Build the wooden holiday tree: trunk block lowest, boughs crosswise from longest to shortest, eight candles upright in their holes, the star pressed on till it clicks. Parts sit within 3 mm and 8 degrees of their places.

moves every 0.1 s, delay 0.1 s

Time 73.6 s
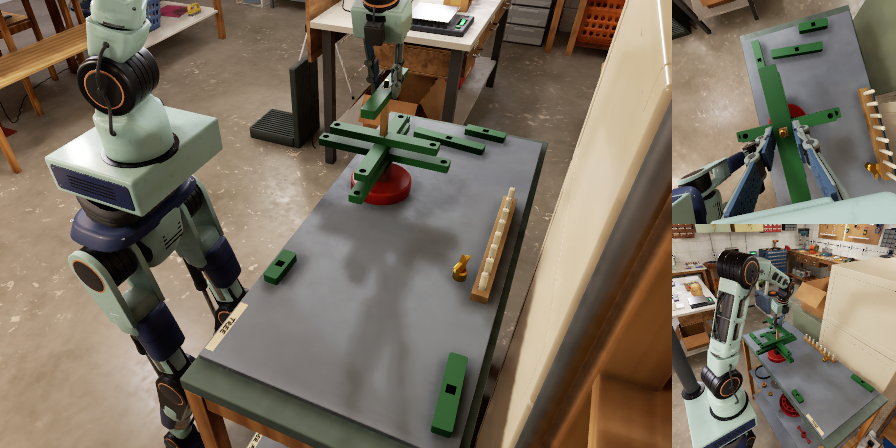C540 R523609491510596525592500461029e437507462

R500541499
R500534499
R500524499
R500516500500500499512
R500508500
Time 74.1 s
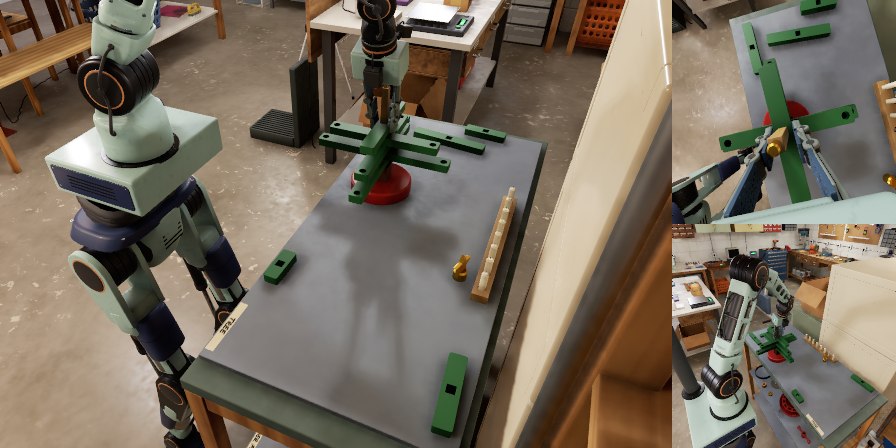C540 R523628491510596525592500462029e445511460

hold
hold
hold
hold
hold
R498492496
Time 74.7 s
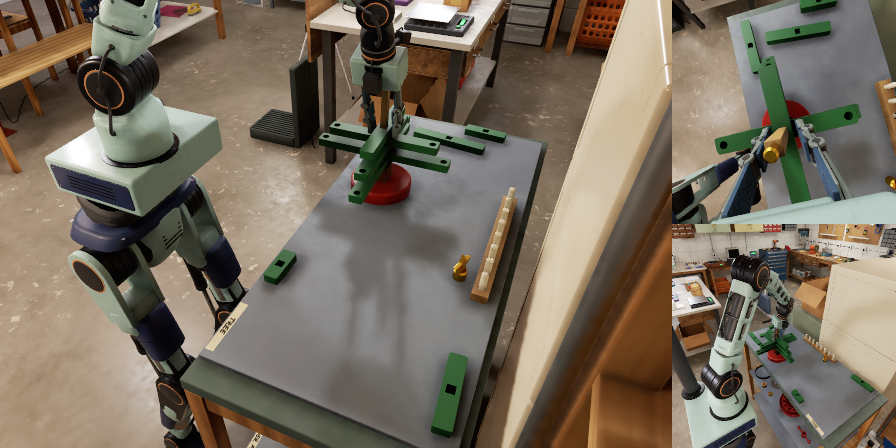C540 R523629491511596526592500462041e445511460

R494483491500501500500
R485478486501506500500
R475480482502511500500
R470484482502515499500
R470488485502517498500
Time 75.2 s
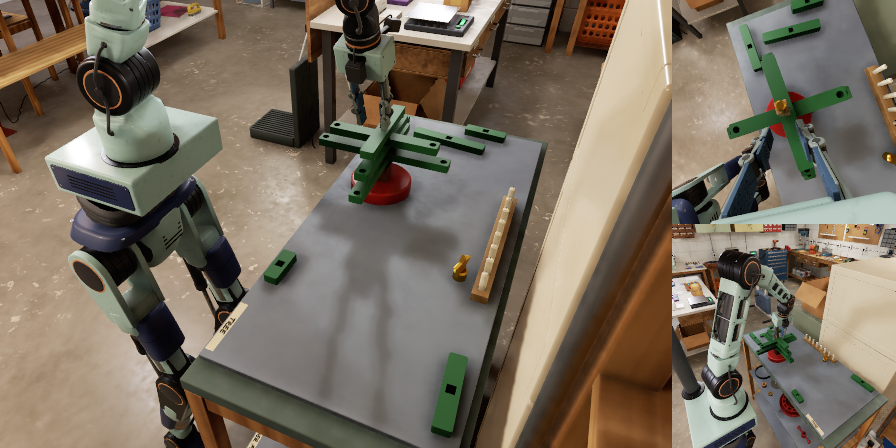C540 R514619483516595526586500448041e429504460

R477493497502518499500
R487496509502518499500
R497498522502517499500
R502499532502518499500
R508500539502518499500
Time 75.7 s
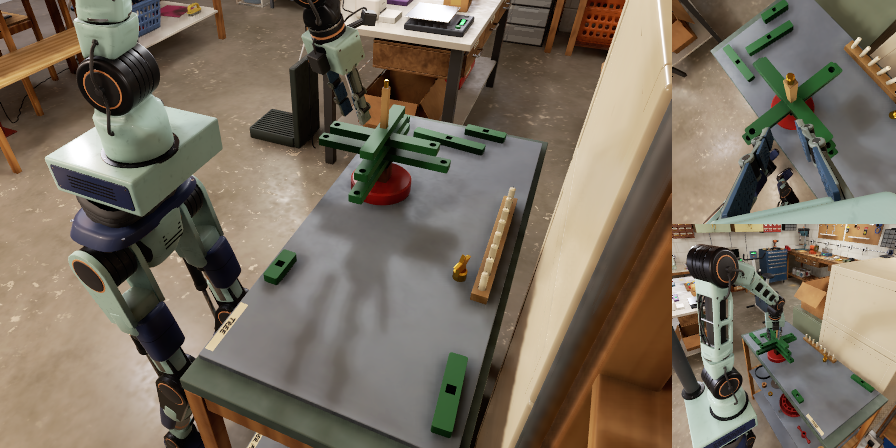C540 R508617490527594522563500422041e417501465

R512502544502517498500
R516503548502518498500
R519503550501518498500
R521506549501518498500
R523508545502518498500
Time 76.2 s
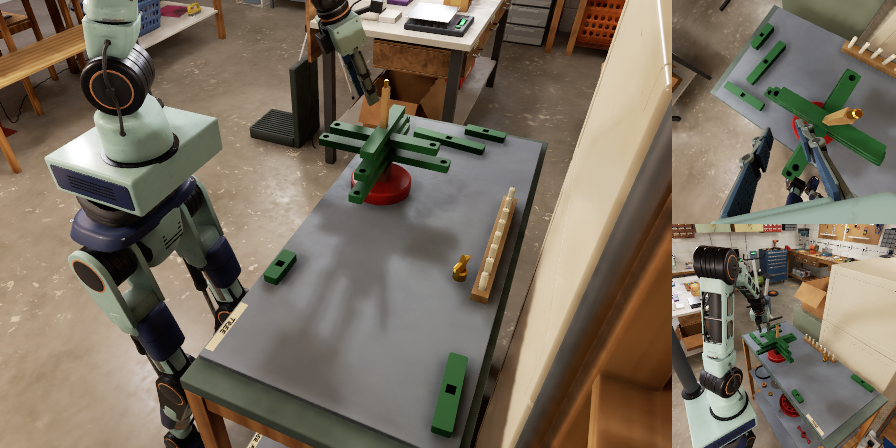C540 R517619515536592512534499406041e428504473

R526511539502518497500
R528513535501519497500
R530516530501519498500
R533518526501519497500
R537522520500518497500
